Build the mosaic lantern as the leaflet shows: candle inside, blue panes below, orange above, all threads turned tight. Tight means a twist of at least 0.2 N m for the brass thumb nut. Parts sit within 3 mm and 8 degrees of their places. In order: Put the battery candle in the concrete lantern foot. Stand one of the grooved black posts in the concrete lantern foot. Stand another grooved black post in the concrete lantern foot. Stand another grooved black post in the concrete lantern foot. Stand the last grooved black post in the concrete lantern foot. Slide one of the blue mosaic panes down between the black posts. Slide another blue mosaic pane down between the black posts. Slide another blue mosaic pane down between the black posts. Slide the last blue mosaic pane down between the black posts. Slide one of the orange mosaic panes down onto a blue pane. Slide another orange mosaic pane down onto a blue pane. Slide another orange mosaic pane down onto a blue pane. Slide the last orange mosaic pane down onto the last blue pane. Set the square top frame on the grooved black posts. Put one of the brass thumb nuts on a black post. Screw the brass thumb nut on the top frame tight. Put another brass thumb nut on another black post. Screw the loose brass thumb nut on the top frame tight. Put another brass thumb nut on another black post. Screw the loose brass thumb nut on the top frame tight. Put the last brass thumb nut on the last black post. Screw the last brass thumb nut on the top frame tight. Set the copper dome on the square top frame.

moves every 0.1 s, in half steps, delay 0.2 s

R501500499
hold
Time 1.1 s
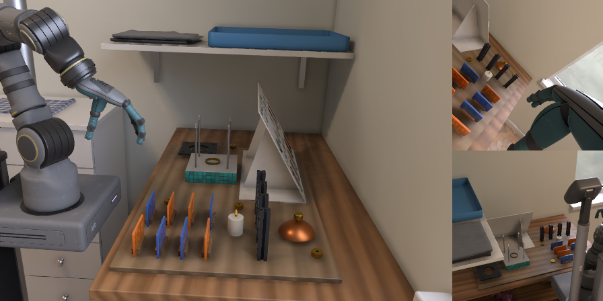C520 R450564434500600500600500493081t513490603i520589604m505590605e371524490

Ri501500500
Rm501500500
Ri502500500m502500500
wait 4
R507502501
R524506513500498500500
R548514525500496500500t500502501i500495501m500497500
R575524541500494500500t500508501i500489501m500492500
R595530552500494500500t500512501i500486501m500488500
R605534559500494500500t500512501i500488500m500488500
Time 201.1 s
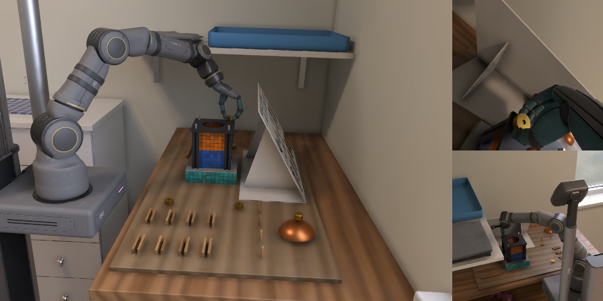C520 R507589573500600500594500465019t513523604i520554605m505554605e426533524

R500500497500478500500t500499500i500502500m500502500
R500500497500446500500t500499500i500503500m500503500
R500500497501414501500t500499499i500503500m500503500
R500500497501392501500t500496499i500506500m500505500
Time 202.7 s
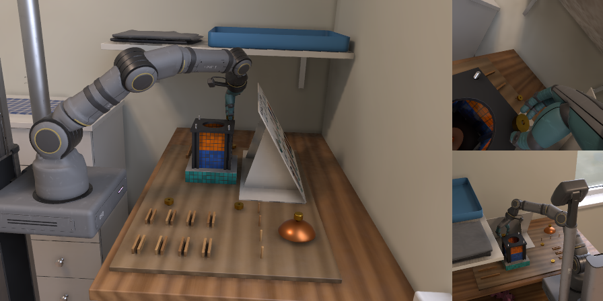C520 R507589573500600500490500599029t513519604i520560605m505560605e449546502

Rt500499500i500495500m500495500
R499498499500498500500t500499500i500499500m500499500
Rt500504499i499498499m500498499
Rt500509498i499496498m500497498
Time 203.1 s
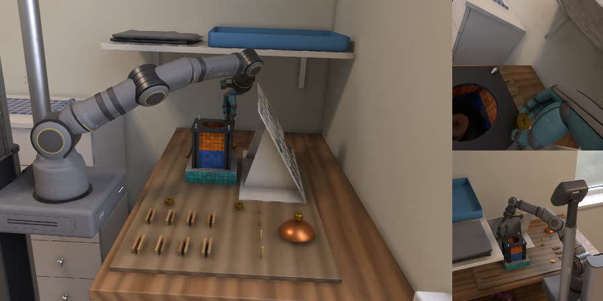C520 R507589573500600500466500594021t513521604i521555606m505555606e453554509

Rt501511498i499495499m500495498
R500498497500504500500i499495499
R500498497500526500500i499494499m500495498
R500498497500552500500
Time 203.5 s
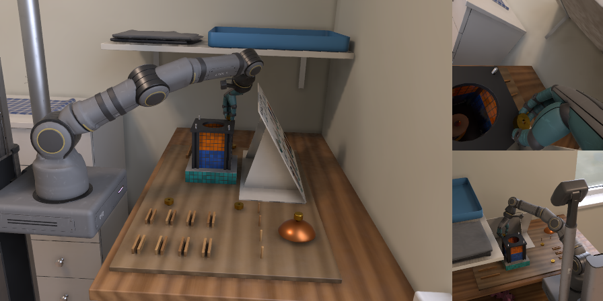C520 R507590573500600500465500594019t513523604i520555605m505554605e453554509

R500498497500584500500
R500498497500608500500
R499500496500622500500
R500500497500626500500
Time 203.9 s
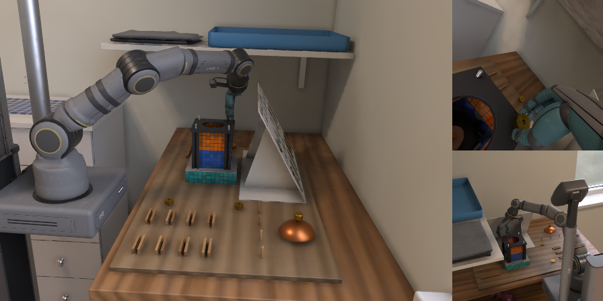C520 R507590573500600500503500600019t513522604i520554605m505554605e448545502

R500500497500626500500
R500500497499626499500
R500498497499624499500
R500498497500626497500
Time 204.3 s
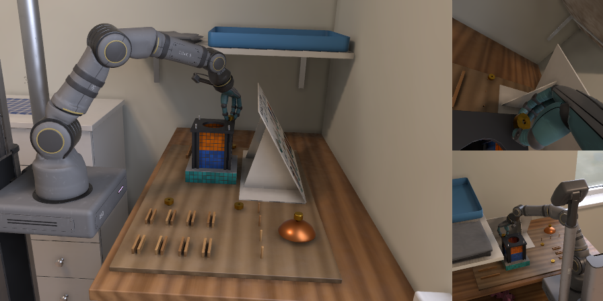C520 R507590573499600500574501567019t512523604i520554606m505554605e431529504

R501498499500626497500
R501498499497626497500
R501498499497610497500
R500498497497590497500t501508498i499496499m500496499
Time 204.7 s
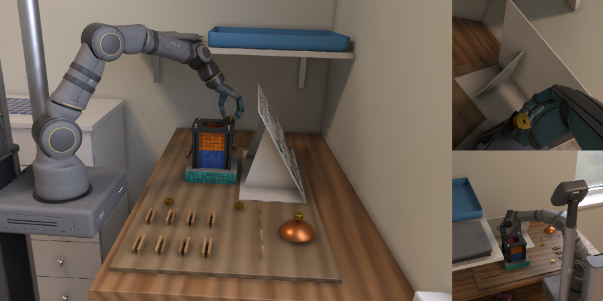C520 R507590573499600501600501493019t513522604i520554606m505554605e424529517

R500498497499552499500t500503500i500499500m500499500
R500500497500518500500t501500500i500501500m500501500
R500500497500478500500t500499500i500502500m500502500
R501500499500446500500t500499500i500503500m500502500
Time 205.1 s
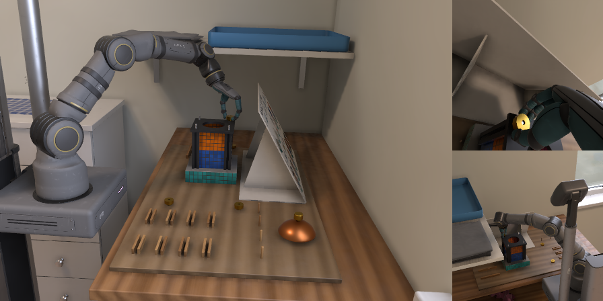C520 R507589573500600500584500445021t512521605i520554606m505554605e428537529

R501500499500414500500t500498500i500503500m500503500
R500500497501392501500t500495500i500506500m500506500
R499498499501380501500t500496500
R499498499501376501500t500498500
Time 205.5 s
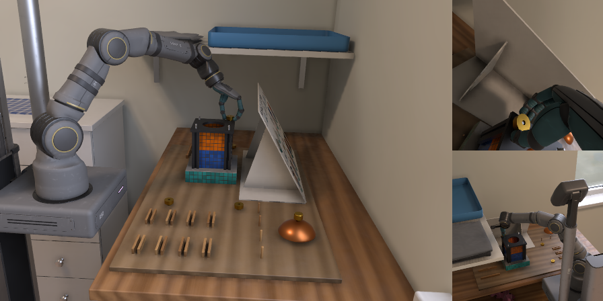C520 R507590573500600500598500481025t513519605i520557606m506557605e425532523

R501498499501376501500
R503498497503376500500t500501500
R501496499503374500500e575536431
R503496500504374499500
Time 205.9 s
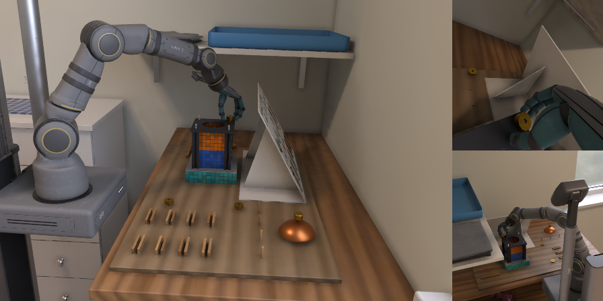C520 R507590573499600498583502556033t512516605i520561606m506561605e425527510

R503494500504374501500
R501494499504376501500t500503500i500497500m500498500
R500498497503392503500t500506500i500494500m500495500
R501500496503414503500t500506500i500494500m500495500
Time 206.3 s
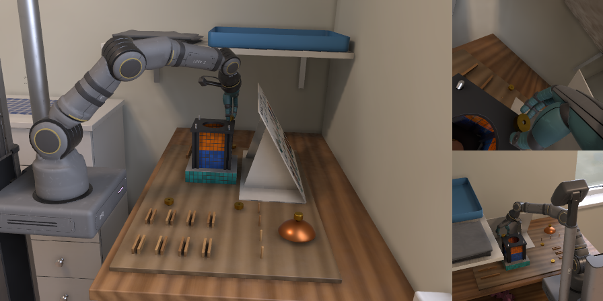C520 R507589573501600499517501599032t513517605i520562606m506561605e440536500

R500502497501446501500t500506500i500493500m500495500
R499500499500474500500t500503500i500493500m500495500
R499500499500492500500t500500499i500499500m500495500
R500500497t500504499i499497499m500499500
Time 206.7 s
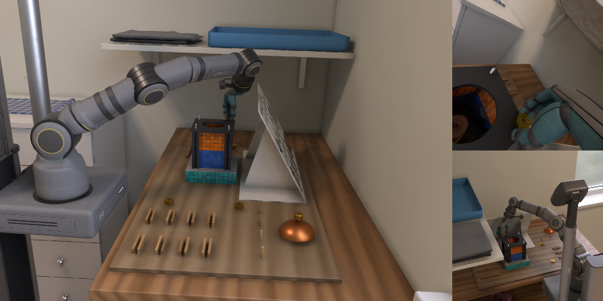C520 R507590573500600500467500594021t513522605i520555606m506556605e452553507

Rt501509498i499495498m500499499
Rt501513497i499493498m500497498
Rt501510498i499494498
R500498497500502500500
R499498499500524500500
R500498497500552500500
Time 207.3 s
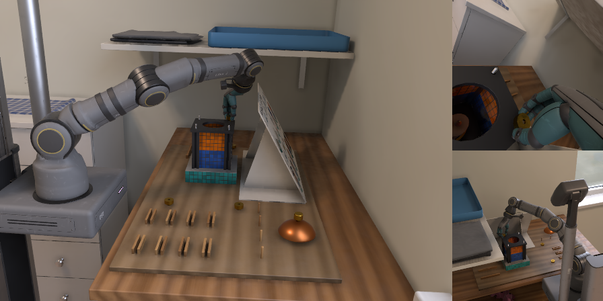C520 R507590573500600500465500594019t512523605i521555606m506555605e453554509

R499498499500586500500
R499498499500608500500
R500498497500622500500
R500500497500626500500
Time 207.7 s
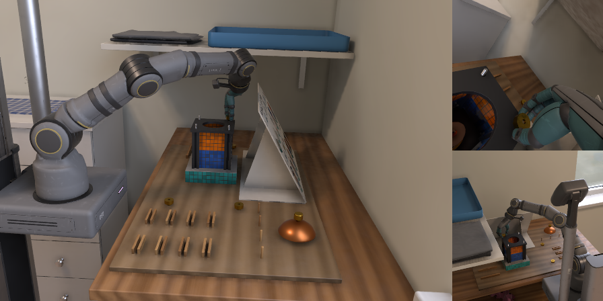C520 R507590573500600500494500600019t512523605i520554606m506554605e448545502

R500500497499626499500t502510498i499494499
R500500497499624499500t503511497i499493498m499496498
R499498499500624497500t503512497i499492498m499495498
R501498499500626497500
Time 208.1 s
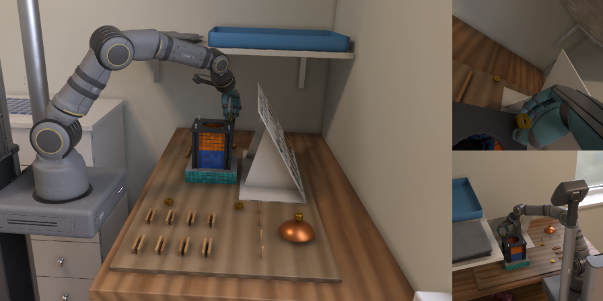C520 R507590573499600499567501574019t512523605i520554606m506555605e431530505

R501498499499628499500
R501498499499626499500
R501498499497610497500
R501498499497590497500t502510497i498494498m500497499
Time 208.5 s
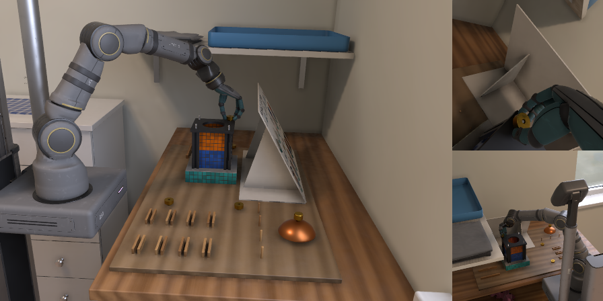C520 R507590573499600501600501503018t513524605i521554606m505554605e424529517

R501498499497554497500t501504499i499498500m500499500
R501498499499518499500t500501500i500501500m500501500
R501498499499478501500t501500500i501502500m500502500
R501500499499446501500t501499500i501503500m500503500
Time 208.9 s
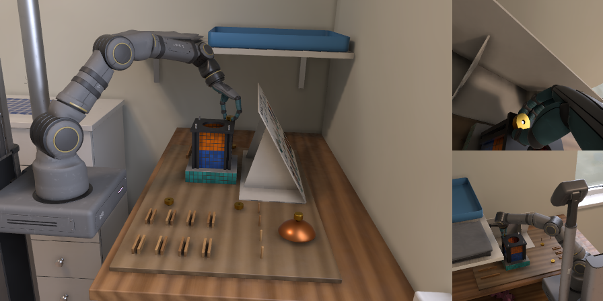C520 R507590573500600501585500447019t512522605i520554606m505553605e427537529

R501500499499414501500t500499500i500503500m500503500
R500500497500392500500t500496500i500506500m500505500
R499498499501380501500t500496499i499506499m500505500
R499498499501376501500
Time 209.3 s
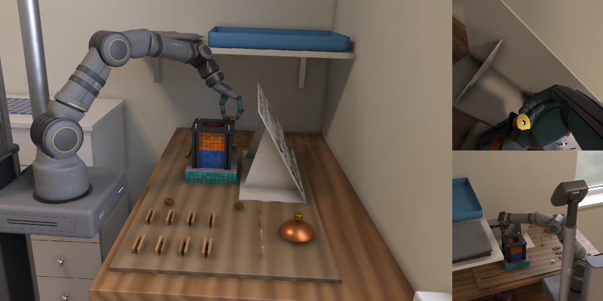C520 R507590573500600500596500472024t513520605i521557606m505556605e425532523

R500500497501376501500t500499500i499501500
R501500499503376500500
R503498500503374500500
R503494500504374501500e593556443
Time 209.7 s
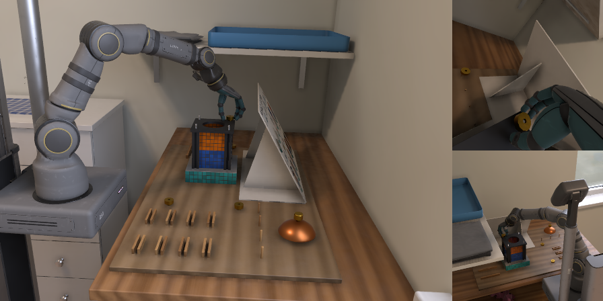C520 R507590573499600499588502548033t513517604i520562605m505561605e425528510

R501494499504374501500
R501494499504376501500t500504500i500497500m501499501
R503498497504392501500t500507500i500494500m501496501
R501500499503414503500
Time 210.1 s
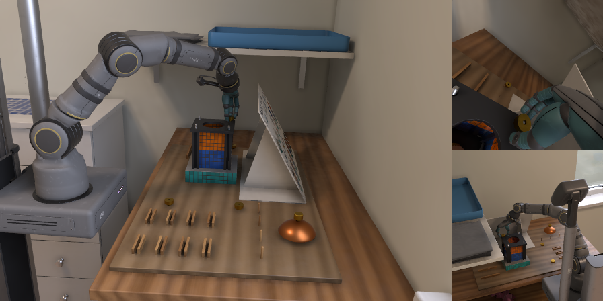C520 R507590573500600498526501596032t513517605i520561606m505561605e440536501

R500502497501446501500t500506500i500494500m500494500
R497502497500474500500t500500499i500494500m500494500
R497500497500492500500i500499500m500494500
Rt500502499i500497499m500499499
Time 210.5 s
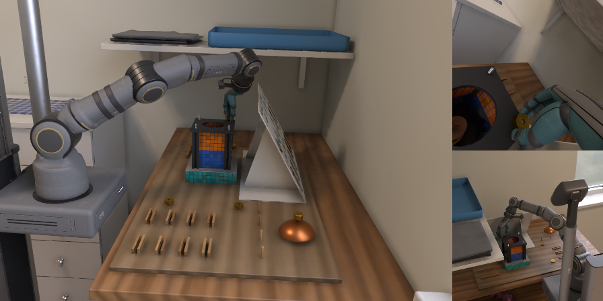C520 R507590573500600500469500595022t513522605i520556606m506557606e452552508

Rt501508499i499496499m500498499
Rt501512498i499494498m500497498
Rt501512497i499494498m500495498
R500498497500502500500i499493498
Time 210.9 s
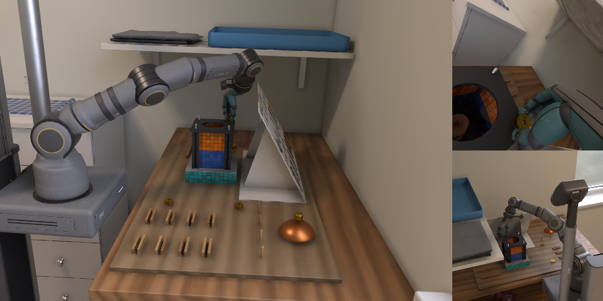C520 R507590573500600500465500594020t513523604i520555606m506555606e453554509

R500498497500524500500
R500498497500552500500
R499496499500586500500
R499498499500608500500
R500498497500622500500t502512497m499495498
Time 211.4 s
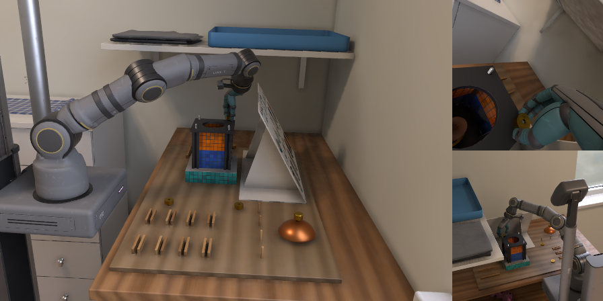C520 R507590573500600500479500598018t512524604i520555606m506554605e451549504

R500500497500626500500t503512497
R500500497499626499500
R500500497499624499500i499493498
R499498499500624500500
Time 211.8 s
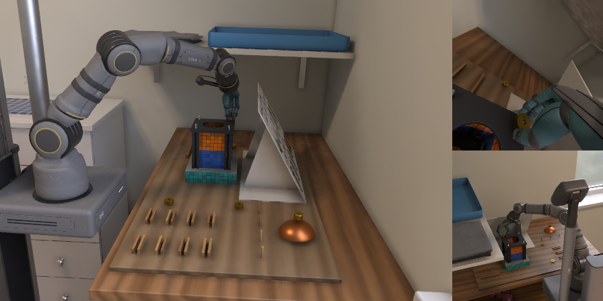C520 R507590573499600499550501586018t512524604i520554606m505554605e435532502

R501498499500626497500
R501498499499628499500
R501496499497626497500
R501496499497610497500
